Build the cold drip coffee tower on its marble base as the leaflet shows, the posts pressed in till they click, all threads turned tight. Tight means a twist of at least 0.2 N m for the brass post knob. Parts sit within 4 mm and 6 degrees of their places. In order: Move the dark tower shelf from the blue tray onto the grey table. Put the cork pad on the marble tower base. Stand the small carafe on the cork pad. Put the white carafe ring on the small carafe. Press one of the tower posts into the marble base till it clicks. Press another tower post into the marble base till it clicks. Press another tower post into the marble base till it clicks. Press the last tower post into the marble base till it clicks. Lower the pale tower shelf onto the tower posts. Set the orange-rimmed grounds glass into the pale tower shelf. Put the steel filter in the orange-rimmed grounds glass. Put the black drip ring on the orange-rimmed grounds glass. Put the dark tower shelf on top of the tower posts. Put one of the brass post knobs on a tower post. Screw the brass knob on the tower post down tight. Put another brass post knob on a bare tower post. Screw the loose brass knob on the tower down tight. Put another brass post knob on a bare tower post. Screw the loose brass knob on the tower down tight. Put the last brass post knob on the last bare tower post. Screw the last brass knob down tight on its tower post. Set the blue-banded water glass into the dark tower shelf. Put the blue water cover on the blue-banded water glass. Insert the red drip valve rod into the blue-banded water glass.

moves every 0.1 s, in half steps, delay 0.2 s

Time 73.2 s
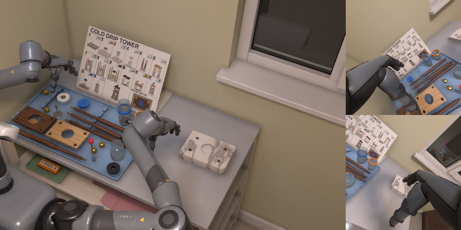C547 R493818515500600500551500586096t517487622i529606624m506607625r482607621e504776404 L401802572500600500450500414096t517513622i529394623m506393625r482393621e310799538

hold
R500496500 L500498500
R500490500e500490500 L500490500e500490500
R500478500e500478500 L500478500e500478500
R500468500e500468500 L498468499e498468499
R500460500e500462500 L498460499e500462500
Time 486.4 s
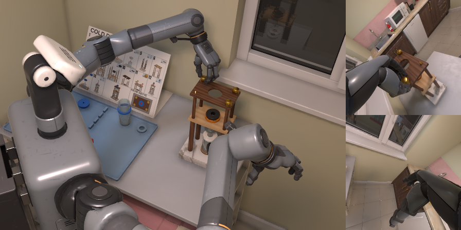C547 R566748428500600500591500541096t517487622i529606623m506607625r482607621e510707331 L533792572499600501419498559021t518473624i525434625m506435624r487458557e437748550

L500498496500402500500
L501500498499402497500t500501500r500500501
L501502498499402497500t499500500r500501505
L501502498501404498500r500502506
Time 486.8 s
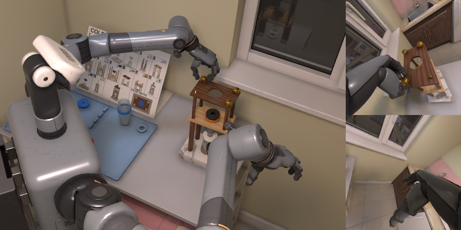C547 R566748428500600500591500541096t517487622i529606623m506607625r482607621e510707331 L532792571499600501401499490027t518475623i526431624m506432624r487458557e421749552

L503502499501404498500t499500500r500502507
L503500499501402498500m500499500r500501505
L503498499502400501500
L502500501502402501500
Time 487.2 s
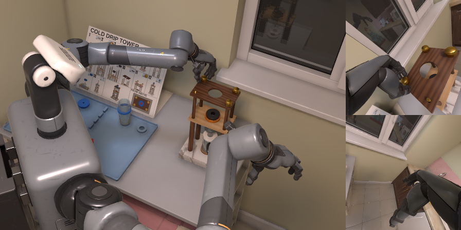C547 R566748428500600500591500541096t517487622i529606623m506607625r482607621e510707332 L532792571500600500432500427027t517475623i526431624m506432624r487460565e425755550

L502500501502402501500r500500501
L502500501501402503500e591510462
L503500499501420503500
L501500498502458501500
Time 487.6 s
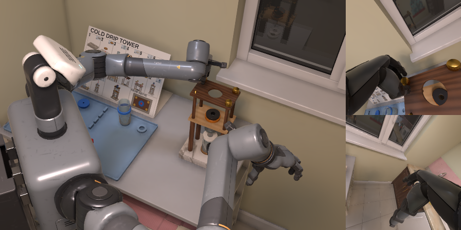C547 R566748428500600500591500541096t517487622i529606623m506607625r482607621e510706332 L533792571500600500505500400028t517475623i526431624m506431624r487460567e442759543

hold
hold
hold
hold
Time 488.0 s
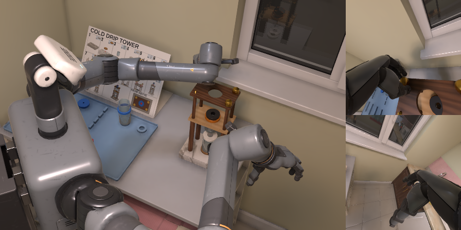C547 R566748428500600500591500541096t517487622i529606623m506607625r482607621e510706331 L533792571500600501516501401028t517475623i526431624m506431624r487460567e447760540

Lt499499500i500501500m500502500
L501500498499502502500t499496500i500504500m500504500
L499500497497504501500m500504500
L498500499498506499500t500496500i500504500m500504500
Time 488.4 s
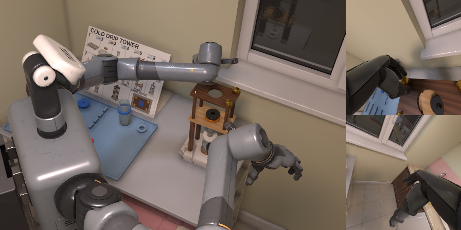C547 R566748428500600500591500541096t517487622i529606623m506607625r482607621e510706331 L533792571499600501516501401025t517474623i525432624m506433624r487460567e447760540

L497502501500510500500t500497500i500504500m500504500
L497500501500520500500t500501500i500502500m500505500
L500500500500532500500i500499500m500505500
L500500500500558500500t501497500i500501500m500500499
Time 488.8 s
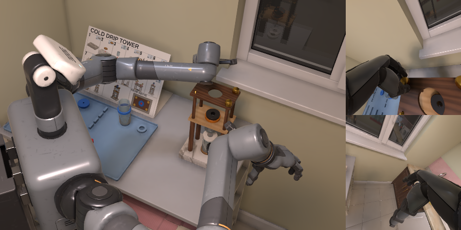C547 R566748428500600500591500541096t517487622i529606623m506607625r482607621e510706331 L533792571499600500507500400019t516472624i525436625m506437625r487460567e445760542

L498500499498586499500t501491498i500504499m500500499r500500498
L498498499498598499500t501492499m500501499r500500497
L497498501501600498500t500493498m500504499
L497498501499600497500t500492498i500505498m500505498r500500497
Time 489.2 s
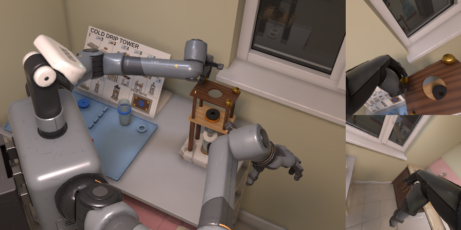C547 R566748428500600500591500541096t517487622i529606623m506607625r482607621e510706331 L533793571498600500452499413017t517470623i525435625m506437624r487460565e431758547

L500498500498600499500t500491497i500506498r500500497
L500498500498600499500m500505498
L500498500498598499500r500500497
L499498502498600499500
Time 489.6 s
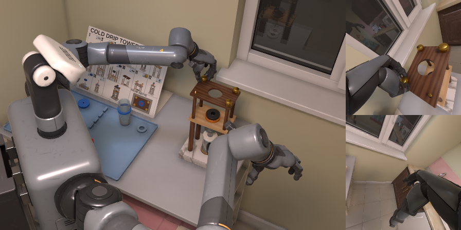C547 R566748428500600500591500541096t517487622i529606623m506607625r482607621e510706331 L532793571498600501402499478016t517470623i525436624m506438624r487460561e421752551

L499496502498600499500r500500497
L500496500498600499500
L502496501498602499500
L502496501498602499500t499491498r500499499
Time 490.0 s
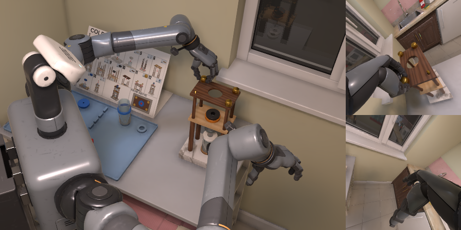C547 R566748428500600500591500541096t517487622i529606623m506607625r482607621e510706331 L532793571499600501409499542016t517470623i525436624m506438624r487460558e430749551

L503498499500600500500
L503496497500588500500
L502496496499552502500r500499499
hold
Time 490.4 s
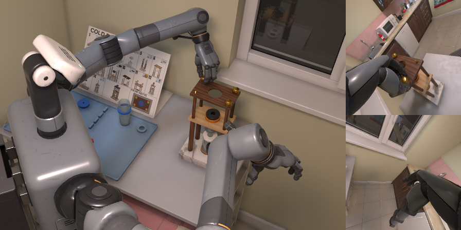C547 R566748428500600500591500541096t517487622i529606623m506607625r482607621e510706331 L533793571501600500464500593016t517470623i525436624m506439624r487459557e456742543

hold
hold
L498494499499494502500t499494498i500504499m500502499r500499500
L499494502501484503500t500499500i500501500m500501500r500499500
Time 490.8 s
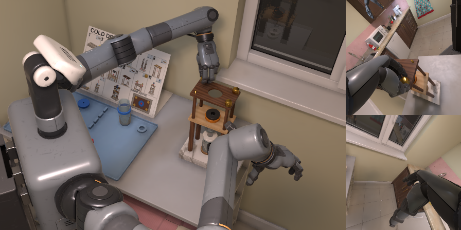C547 R566748428500600500591500541096t517487622i529606623m506607625r482607621e510706332 L532793571500600500466500594016t517470623i525436624m506438624r487458557e461739540

L499494502501462503500t501501500i500499500m500500499r500501500
L496494500500440500500t501502500i500499500m500499500r500501500
L494496500501426498500i500498500m500498500
L496498500500414500500t500502500i500498500m500497500
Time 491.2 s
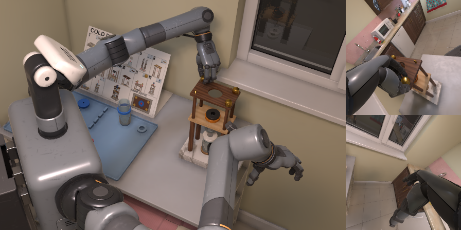C547 R566748428500600501591500541096t517487622i529606623m506607625r482607621e510706331 L533792572499600501437498578020t517473623i525434625m506437624r487458557e448745546

L496500498498406499500t500502500i500497500e397514525
L499502497501402498500m500498499
L499502497501402498500
L499502497499404497500
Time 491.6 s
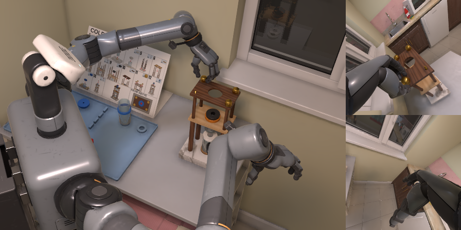C547 R566748428500600500591500541096t517487622i529606623m506607625r482607621e510706331 L532792572498600501402498519025t517474623i526431625m506434624r487458557e427749551

L501502498501404498500i500501500m500498501r500501504
L501502498501402498500t500501500r500501505
L501502498501402498500r500501508
L503502499500402500500
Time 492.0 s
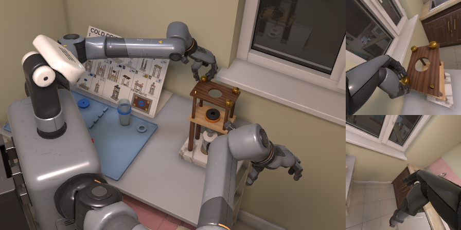C547 R566748428500600500591500541096t517487622i529606623m506607625r482607621e510706331 L532792571499600500410499457026t517474623i525432625m506432624r487459560e421751551

L503500499502402501500
L502500501502404501500
L502500501502404501500i500499500r500500501
L500502500501404503500r500500501
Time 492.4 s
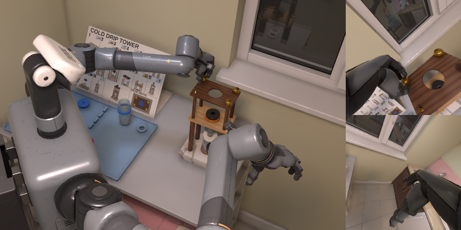C547 R566748428500600500591500541096t517487622i529606623m506607625r482607621e510706331 L532792571500600500462500408026t517475623i525432625m506432624r487460565e432757547

L501502498501418503500r500500501
L501500498501456503500r500500501
L499500497501486503500
hold
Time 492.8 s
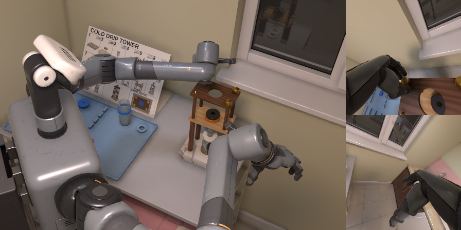C547 R566748428500600500591500541096t517487622i529606623m506607625r482607621e510706331 L533792571500600500516500401027t517475623i526431625m506432624r487460566e447760540

hold
hold
hold
L499500502
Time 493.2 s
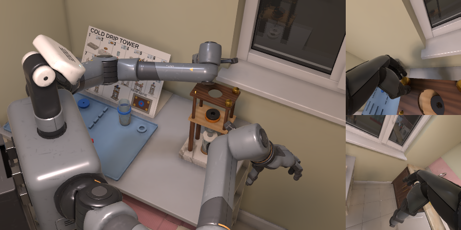C547 R566748428500600500591500541096t517487622i529606623m506607625r482607621e510706331 L532792571500600501517501401027t517475623i526431625m506432624r487460567e447760540

hold
hold
hold
L500502500t500496500i500504500m500504500
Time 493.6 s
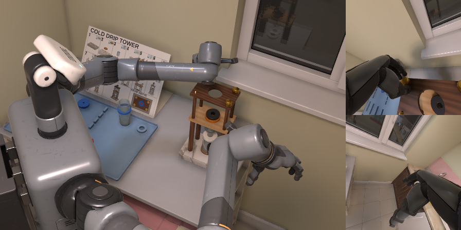C547 R566748428500600500591500541096t517487622i529606623m506607625r482607621e510706331 L532792571500600501517501401027t517475623i526431625m506432624r487460567e447760540

L501504498500502500500i500505500m500505500
L503504497500506500500t500496500m500505500
L500502500500508500500t500502500i500505500m500505500
L500500500500512500500t500501500i500501500m500501500
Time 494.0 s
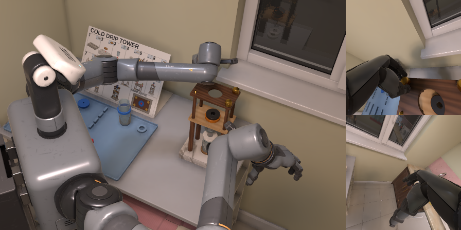C547 R566748428500600500591500541096t517487622i529606623m506607625r482607621e510706331 L533792571500600501515501401020t517472623i525435625m506436625r487460567e447760540

L500500500498524499500t500496499i500502499m500501499r500500499
L498500499498544499500t500491498i500504498m500503498r500500497
L498500499500570500500t501488497i500505498m500505498
L497498501500592500500r500500497
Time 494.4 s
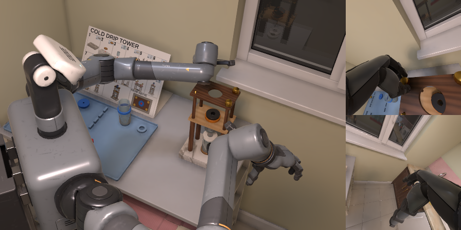C547 R566748428500600500591500541096t517487622i529606623m506607625r482607621e510706331 L533793571500600500495500400018t517472623i525436624m506437624r487460566e442760543

L497498501500600500500i500505499r500500497
L497498501500600500500r500500497
L498498499498600499500t500491498i500506499r500500497
L500498500498600499500r500500497
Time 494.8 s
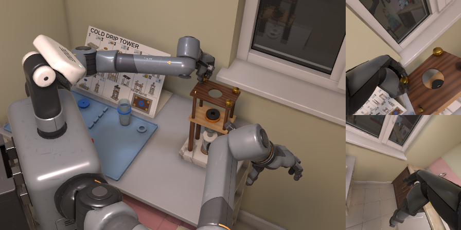C547 R566748428500600500591500541096t517487622i529606623m506607625r482607621e510706331 L532793571498600501430499428017t518470623i525436624m506438624r487460562e426757549

L500498500500600500500
L498498499500600500500r500499498
L500498500498600499500
L499500502498600499500
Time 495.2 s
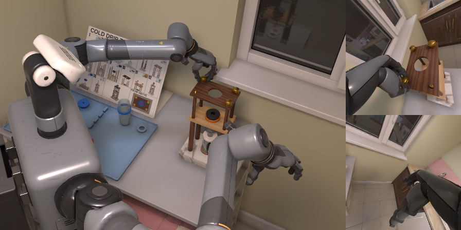C547 R566748428500600500591500541096t517487622i529606623m506607625r482607621e510706331 L532793571498600502400498504016t517470623i525436625m506438624r487459558e422751551

L500498500498600499500r500499499
L500498500498600499500
L502498501498602499500
L502500501500600500500
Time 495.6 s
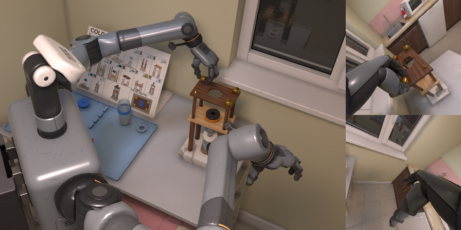C547 R566748428500600500591500541096t517487622i529606623m506607625r482607621e510706331 L532793572500600502430499571016t517470623i525436625m506438624r487458557e438748549

L501498498500574500500
L500496496501534503500
hold
hold
